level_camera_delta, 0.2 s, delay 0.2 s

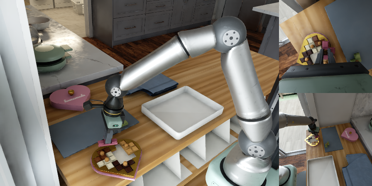R -80 620 640, -14 99 -4, -31 -1 95, 13. Base. Camera 695, 3 54 84, 100 -6 0

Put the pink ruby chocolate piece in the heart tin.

R569505466500464498487
